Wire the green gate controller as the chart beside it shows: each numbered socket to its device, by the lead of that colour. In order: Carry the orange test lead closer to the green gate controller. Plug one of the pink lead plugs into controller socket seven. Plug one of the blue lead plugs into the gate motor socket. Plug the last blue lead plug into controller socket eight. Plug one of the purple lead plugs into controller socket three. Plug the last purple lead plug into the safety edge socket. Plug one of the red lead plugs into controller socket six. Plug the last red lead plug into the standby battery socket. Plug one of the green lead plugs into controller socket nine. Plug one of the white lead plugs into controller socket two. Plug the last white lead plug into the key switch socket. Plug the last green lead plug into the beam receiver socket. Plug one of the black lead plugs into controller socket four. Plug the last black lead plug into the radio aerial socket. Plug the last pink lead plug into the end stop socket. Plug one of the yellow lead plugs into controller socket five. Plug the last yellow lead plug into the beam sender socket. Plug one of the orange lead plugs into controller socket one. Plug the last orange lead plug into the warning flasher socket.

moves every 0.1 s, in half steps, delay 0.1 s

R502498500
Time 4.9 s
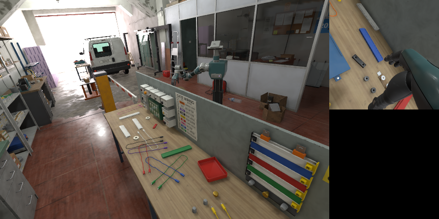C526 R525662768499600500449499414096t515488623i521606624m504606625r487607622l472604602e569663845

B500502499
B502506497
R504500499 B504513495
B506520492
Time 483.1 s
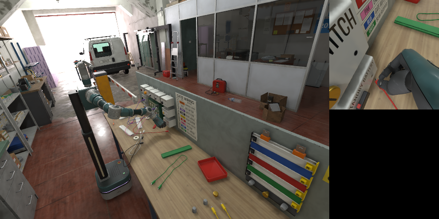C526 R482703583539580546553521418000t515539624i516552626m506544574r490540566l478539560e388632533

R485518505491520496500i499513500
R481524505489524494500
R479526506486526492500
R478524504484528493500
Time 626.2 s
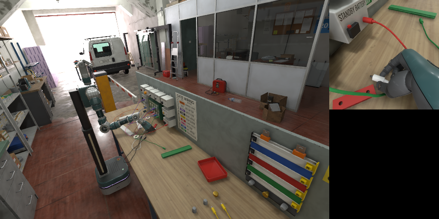C526 R451722600548581535556503417002t515534624i516558626m507544568r490540560l479539555e332699590

R500490502t501517494i502482493m500500497r500501498l500501498
R502472502t502521493i503479492m500500497r500501498l500501498
R508450499504504497500t502518494i503482493m500500497
R510430488507508495500t502513496i502488496m500501497r499501498l500501498
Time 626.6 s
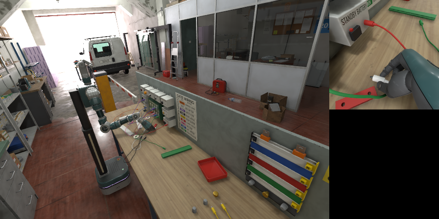C526 R452719600548581535556503417001t514534624i516558626m507544565r491540558l479540552e333699590

R514418477509512492500t502510497i502490497
R514414467510514490500r499501499l500501499e530492495
R515418459512516490500r500502499e531490490
R515420457512516490500e535490492
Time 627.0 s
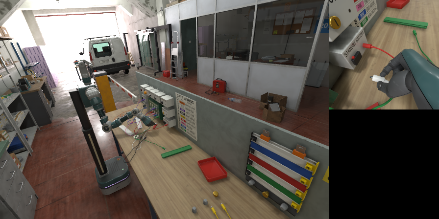C526 R455703594556575536548506413002t514534624i516558626m507545562r490541556l478541551e338698591

R521422456511510496500e547484488
R526424453509502504500e564472474
R536428449504496513500e580458461
R544434449502490520500e593444453
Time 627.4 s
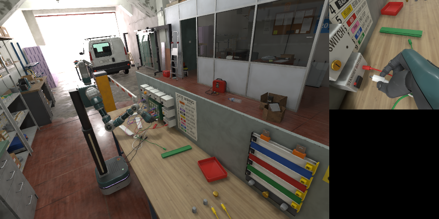C526 R461687585558572538543513411002t514534624i516558626m507545562r490543556l478542551e348695588

R552442460502486520500
R557456480501488518500
R553474501500492512500
R541488513499496506500
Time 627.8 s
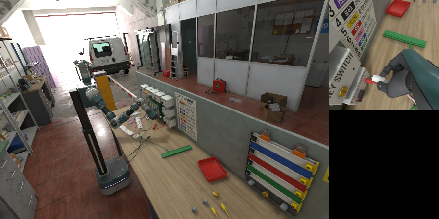C526 R472677578544579543548520415002t514534624i516558626m507545562r490543556l478542551e366683581

R523496512i501489496
R507498507
R498498502500500498500
hold
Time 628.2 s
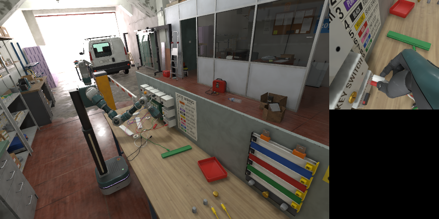C526 R477676580542580544549521415002t514534624i516558626m507545562r490543556l478542551e373678582

hold
hold
hold
R507496507496504509500
R514494512491506518500t502509498i502490497
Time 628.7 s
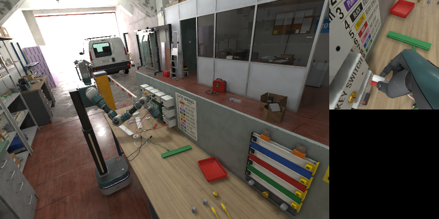C526 R477676580542579544549520415002t514534624i516558626m507545562r490543556l478542551e372678582

R517492513492506514500t502510498
R512496510t501509498i501491497m500500501
R507496505r500500501l500500501
R505498505t500505499i500496499
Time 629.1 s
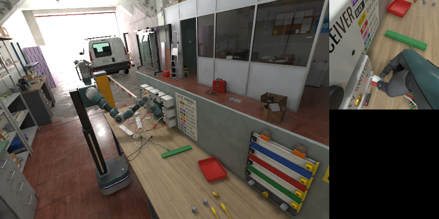C526 R480676582537585539544520413000t515539624i517552624m507545563r490543556l478542551e378674584

R505498505t501505498i501496499
R503498506t500501501i500500502m499498511r500497510l501497508
Rt500502501i500499501
Rr500499507
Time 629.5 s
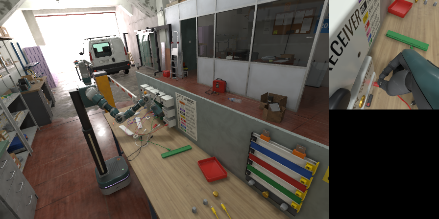C526 R482676583537585539544521413000t515540624i517552625m507544566r490542559l478541553e379673585

Rt500504499i501494498l500500502
Rt500505498m500501499r500501499l500501499
Rt500504499i500499500r500500499
Ri499501500l501500500
Rm500500501
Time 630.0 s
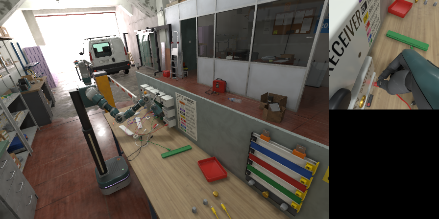C526 R482676583537584539544520413000t515539625i517550625m506544573r490540565l478539558e379673585

Rt500506498i500498499m500499500
Rt500504499i500501500
R494498501t500503499m501500500r500500501
R481498493t500499499i499505501m500500501
R461500485500498500500t501492500i499513502
R438512483499486496500t501487499i498521501
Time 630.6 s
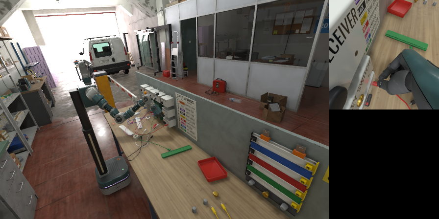C526 R480676582537584539544520413000t514538625i517551625m506543574r490540566l479539559e379673584

R423526491499474492500t500487500i498518500
R422538508498462488500i499510498
R429542521498456486500t500497500
R434546526496454487500
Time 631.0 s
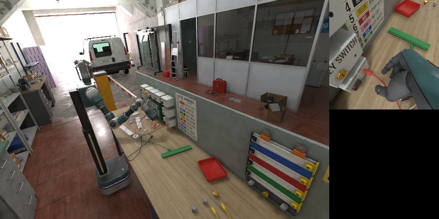C526 R465682581534583545563516424016t515524625i515569626m506543574r490540566l479539559e365683578

R436546528496456487500
R439542525498458488500
R447536522498462488500
R458528518499470492500
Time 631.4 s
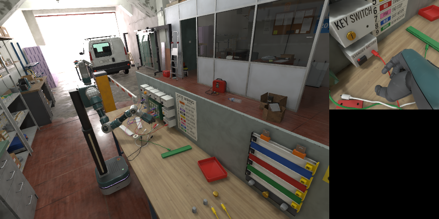C526 R452691587526581552584507447017t515524624i515569626m506543574r490540566l479539559e347691574

R470520514499478494500
R485510507
R492504503
hold
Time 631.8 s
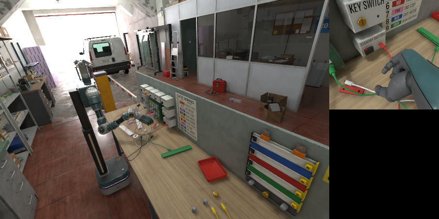C526 R447695589522581554591503458017t515524624i515569626m506543574r490540566l479539559e338692572

hold
R515512514503500506500t500503500i500498500
R532530529506500511500t500504499i500497499
R551548546509502517500t501509498i501493498m500500498r500500498l500500499
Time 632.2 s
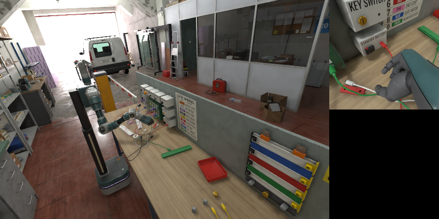C526 R449697591520581555590506458015t515526624i515568626m506543574r490540566l479539559e340692572

R557558555509504519500t500501500i500499500m500501500r500500501l500500501
R551564560507504517500t500503500i500497500m500500499r500500499l500500499
R536564565506502513500t500506499i500494499m500500497r500500497l500500498
R511556573t499498501i499501501m500500501r500500501l500500501
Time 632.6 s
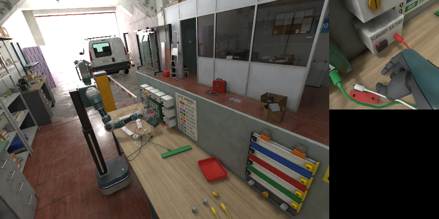C526 R460710602511579560588520457008t515530624i516565625m506543573r490540565l479539559e351691580

R490546579i499503501r500500502l500500501
R481538564t500495501m500500502
R483530540t500498500i500501500m500500501
R491518516
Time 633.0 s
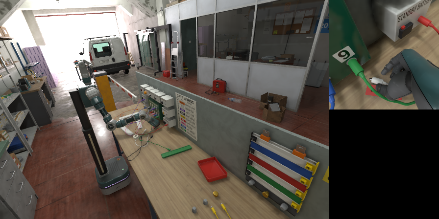C526 R459719616510579561588522457011t515528625i515566626m506543574r490540566l479539559e351694589

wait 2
Rt500499500i500499500
hold
R496500501
R498504500t500503500i500497500
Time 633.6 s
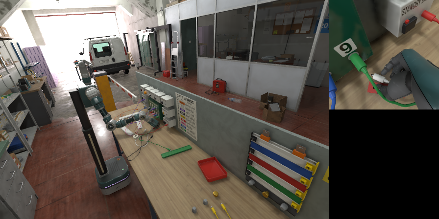C526 R458721617510579561588522457011t515528624i515566626m506543574r490540566l479539559e350694590

Rt500505500i500494500
hold
Rt500505500i501494500
Rt499506500i500499500
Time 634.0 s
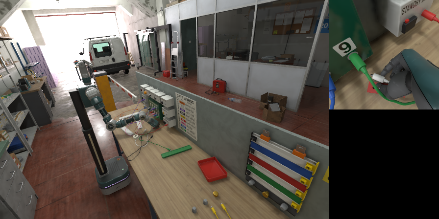C526 R459721617510579561588522457008t516530625i515562626m506543574r490540566l479539559e350694590

Ri500500499
Rt499507499
Rt499508499
Rt499508499
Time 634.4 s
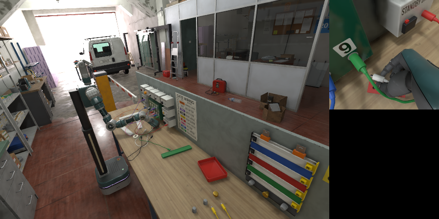C526 R459721617510579561588522457005t516533625i515562626m506543574r490540566l479539559e350694590

Rt499507499
Rt498508499
Rt498508499
Rt498505498i500498499
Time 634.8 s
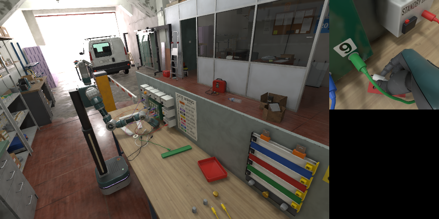C526 R459721617510578561588522457001t517537625i515562625m506543574r490540566l479539559e350694590

Rt499509496i501494498m500500499r500500499l500500499
Rt499512495i502490497m500500497r500500497l501500497
Rt499509497i501494499
Rt498507498m500500497r500500497l501500497
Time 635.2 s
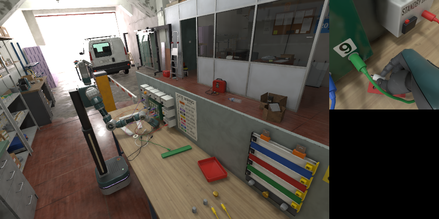C526 R459721617510578561588522457000t518540624i516560625m506544573r490540565l479539558e350694590

Rm500500497r500500497
Rm500500497l500501498
Rm500500497r500501498
hold
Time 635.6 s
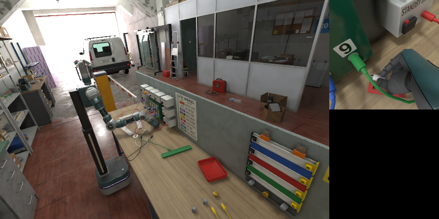C526 R459721617510579561588522457000t518540624i516560625m506544569r491540561l479539555e350694590

hold
R505504493498502500500
R513506481498506498500
R510506464493512493500
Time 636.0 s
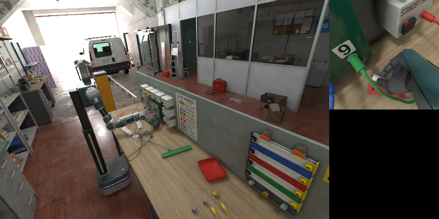C526 R460721617511579561587522456000t518541624i516558625m506544567r491541560l479540554e350694590

R501508449490520488500r499501499
R496510442487524484500t496507498i500498499m500500499l500501499
R494510442487524484500t496508497i500496498m500501498r499501498
R492510455490520488500i500496499r500501498l500501498
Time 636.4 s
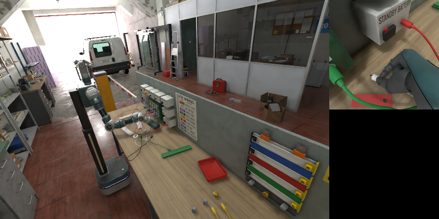C526 R462721607526581553582510444000t521543624i516556624m506544567r490542560l479541554e347695590

R494510465492516491500
R494510479m500500499
Rr500500499
hold
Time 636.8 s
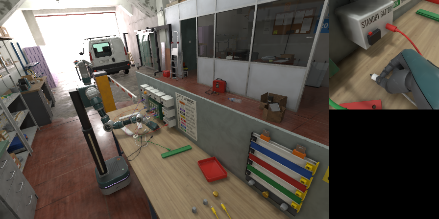C526 R462721601536580548577503437000t521543624i516556624m506545565r490542558l478541552e343697591

Rt495510497i501495498m500500499
hold
R495512497t495510496i501495498m500500498r500501499l500501499
R495514497
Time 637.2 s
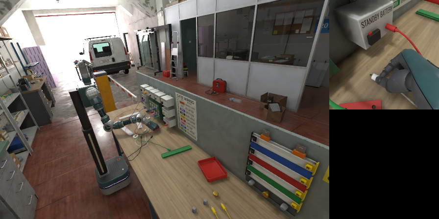C526 R462721601536580548577503437000t522543624i517555624m507545564r490542557l478541552e343697591

hold
hold
R495516497
hold
R495516497
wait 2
R496514499t494508497i500497499m500500501
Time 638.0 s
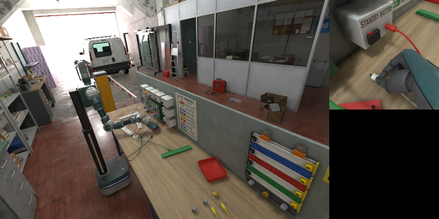C526 R462721601536580548577503437000t522542624i517555624m507545563r490543557l478542551e343697591

R494512499t493499499i499502500m500498503r500499502l500499501
Rt493489500i499509501m500499506r500498506l501498504
R494510499t493486501i499510502m500499509r500498508l501498505
Rt492485501i499510502l500499504
Rt491490500i499504501m500500505r500499504
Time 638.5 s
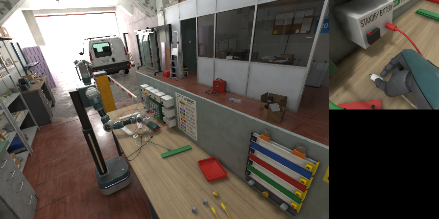C526 R462722601535581547577504436003t521534624i516562625m507543569r490541562l479540555e342697591

Rt498497500r500500502l500500502
Rt500501500i499503500r500500501
Rl500500502
R498500500500504500500t501502500i499503501
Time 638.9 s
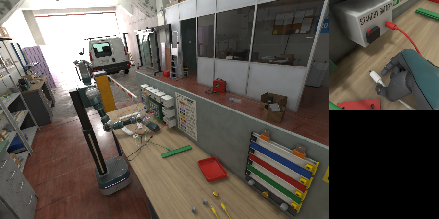C526 R461722600535581547577504436012t514527624i516565625m507543574r490540566l478540558e342697591

R496498503500510500500
R497496505500516500500l501499501e500504520
R497496509500524500500i499503500e500504522
R497498509498532500500i499502500e502502524
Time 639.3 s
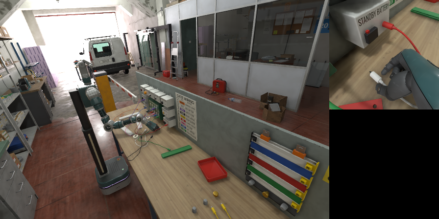C526 R461722601539581544572504430011t515528624i515566626m507543574r490540566l479539559e342698594

R498498511498536500500e505502528
R498498511500534498500i499500500e509500525
R498500511500534498500i500499500e512498522
R500500510500532500500e516496520
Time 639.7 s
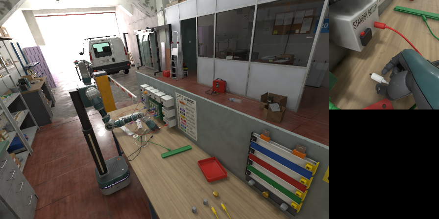C526 R462722602549581533552503415012t515528624i515568626m507543574r490540566l479539560e342698599

R499498508500526500500i500498500e515496514
R499500504500518500500e511498506
R496502503e507498495
R496506503i500499499e506498487
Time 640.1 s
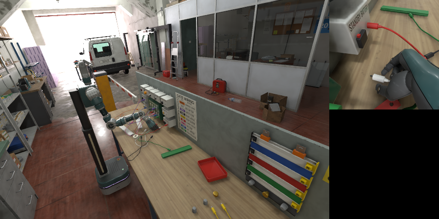C526 R462722603554581524537503407011t515528624i515566626m507543574r490540566l479539560e344698602

R496506501500500500500e504498489
hold
hold
Rt500501500
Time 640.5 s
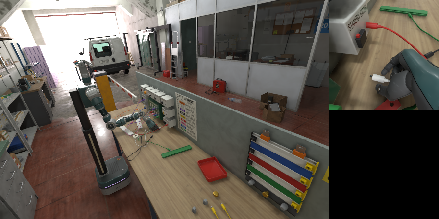C526 R462722603554581524537503407011t515528624i515565625m507543574r490540566l479539560e345698600

Rt500505500i500497500
hold
Rt500505500
Rt500504500i500496500
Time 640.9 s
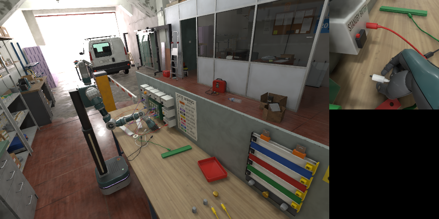C526 R462722603554581524537503407006t515532624i515564625m507543574r490540566l479539560e345698600

Rt500504500
Rt500504500i500496500
Rt500499500i500497500
Rt500505499i500495499
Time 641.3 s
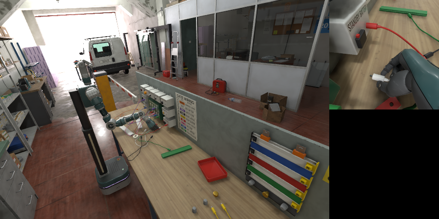C526 R462722603554581524537503407002t515535625i515563626m507543574r490540566l479539560e345698600

Rt501509497i501490497m500500497r500500497l500500498
Rt501513496i502487496
Rm500500497r500500497l501500497
Rm500500497r500500497
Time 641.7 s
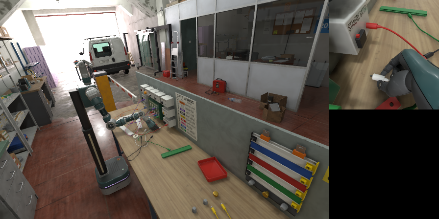C526 R462722603554581524537503407001t515537624i516561625m507543571r490540563l479539558e345698600

Rm500500497r500500497l501501497
Rm500500497r500500497
Rt501512496m500500497r500500497l500500498
R496488499t502519493i503481493m500500497l500500498e503498485
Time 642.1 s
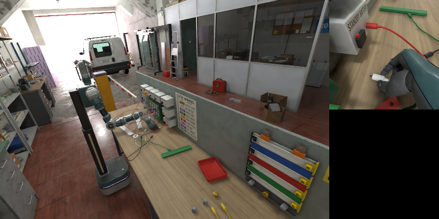C526 R462722603554581524537503407001t515537624i516561625m507543568r490540560l479540554e345698600

R493468493502500500500t502522491i503478491m500500497r500501498l500500498e504496477
R492440479505502493500t502518493i503482493m500500497r499501498l500501498e499496474
R490422469508502488500t501511496i502488496m500501498e496498476
R493412461511504484500t501510497i502490497m500501498r499501498e496498476
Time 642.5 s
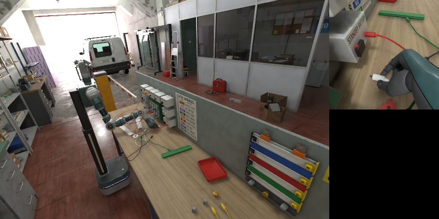C526 R461714600556579525536504407000t515537624i515561625m507544564r490541558l479540552e345697597

R497410458515504481500l500501499e498498478
R504414457515504481500r500501499e508494476
R510416455514502485500r500502499
R521414456511498494500
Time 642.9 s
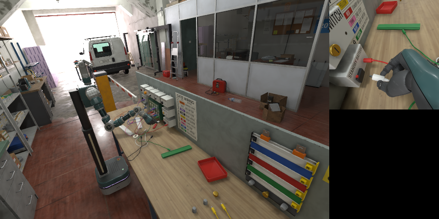C526 R462696592566568531534509407001t515536624i516561625m507545563r490542556l478541551e345697592

R529416456509496503500
R537418457506492509500
R541420458504490513500e584444459
R541442470501484518500
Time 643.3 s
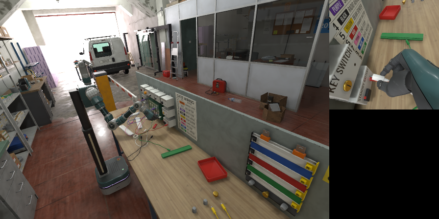C526 R469679582563568538538516409001t515536624i516561625m507545563r490543556l478541551e356691587

R540474485496478525500
R530502499494478523500
R519512505493482518500t502513496i501488496
R505514507496490509500t502511497i501490497
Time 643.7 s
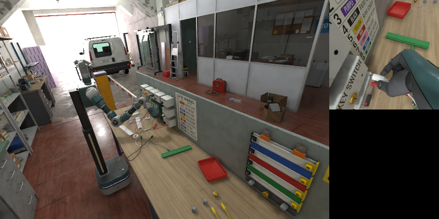C526 R476675580546578544547520414001t515536624i516561625m507545563r490543556l478541551e371679580

hold
hold
hold
R498498500
